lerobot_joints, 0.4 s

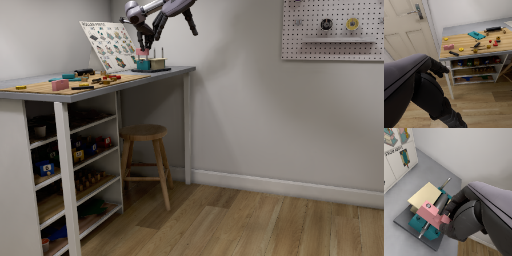R joints -10 36 74 5 -88 126, 234 -641 926, -2 -3 -100, -62 -79 3, 11, tips 15 33 124, 22 59 125, 5 58 126, -12 43 56, -28 40 51. L joints -55 14 135 38 -46 -8, 159 199 1003, -11 -40 -91, -98 21 3, 96, tips 15 12 123, 26 -105 124, 5 -106 125, -16 -106 122, -40 -102 103. Torso joints 767. Base. Camera 300 1420 998, -15 -96 -24, -99 15 -1
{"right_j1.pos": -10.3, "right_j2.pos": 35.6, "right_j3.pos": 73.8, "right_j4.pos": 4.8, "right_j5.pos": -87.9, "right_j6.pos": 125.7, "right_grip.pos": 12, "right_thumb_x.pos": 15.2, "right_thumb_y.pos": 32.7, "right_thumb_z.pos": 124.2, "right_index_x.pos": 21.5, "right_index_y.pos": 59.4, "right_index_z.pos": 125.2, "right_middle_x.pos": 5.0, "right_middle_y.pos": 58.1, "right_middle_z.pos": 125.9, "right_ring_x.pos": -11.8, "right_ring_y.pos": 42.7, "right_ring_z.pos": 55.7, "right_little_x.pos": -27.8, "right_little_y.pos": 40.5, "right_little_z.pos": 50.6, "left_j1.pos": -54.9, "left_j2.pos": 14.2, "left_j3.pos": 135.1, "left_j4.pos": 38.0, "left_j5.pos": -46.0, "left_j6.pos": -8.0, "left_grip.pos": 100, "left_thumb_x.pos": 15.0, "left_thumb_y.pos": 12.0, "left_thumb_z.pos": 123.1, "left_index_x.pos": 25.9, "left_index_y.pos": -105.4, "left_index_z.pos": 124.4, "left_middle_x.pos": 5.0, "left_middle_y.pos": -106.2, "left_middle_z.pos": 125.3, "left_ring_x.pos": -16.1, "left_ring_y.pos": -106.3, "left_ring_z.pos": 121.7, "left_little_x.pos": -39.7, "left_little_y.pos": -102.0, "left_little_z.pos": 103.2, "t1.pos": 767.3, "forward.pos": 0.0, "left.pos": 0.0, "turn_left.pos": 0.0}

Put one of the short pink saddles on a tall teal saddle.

{"right_j1.pos": -7.1, "right_j2.pos": 32.7, "right_j3.pos": 66.4, "right_j4.pos": 1.4, "right_j5.pos": -83.1, "right_j6.pos": 124.8, "right_grip.pos": 0, "right_thumb_x.pos": 17.2, "right_thumb_y.pos": 54.2, "right_thumb_z.pos": 116.4, "right_index_x.pos": 20.5, "right_index_y.pos": 49.2, "right_index_z.pos": 121.7, "right_middle_x.pos": 5.0, "right_middle_y.pos": 46.2, "right_middle_z.pos": 120.5, "right_ring_x.pos": -11.7, "right_ring_y.pos": 42.8, "right_ring_z.pos": 55.6, "right_little_x.pos": -27.5, "right_little_y.pos": 40.1, "right_little_z.pos": 50.8, "left_j1.pos": -54.9, "left_j2.pos": 14.1, "left_j3.pos": 135.1, "left_j4.pos": 38.0, "left_j5.pos": -46.0, "left_j6.pos": -8.0, "left_grip.pos": 100, "left_thumb_x.pos": 15.0, "left_thumb_y.pos": 11.9, "left_thumb_z.pos": 123.1, "left_index_x.pos": 25.9, "left_index_y.pos": -105.4, "left_index_z.pos": 124.4, "left_middle_x.pos": 5.0, "left_middle_y.pos": -106.2, "left_middle_z.pos": 125.3, "left_ring_x.pos": -16.1, "left_ring_y.pos": -106.3, "left_ring_z.pos": 121.7, "left_little_x.pos": -39.7, "left_little_y.pos": -102.0, "left_little_z.pos": 103.2, "t1.pos": 767.4, "forward.pos": -0.1, "left.pos": -0.1, "turn_left.pos": 0.0}
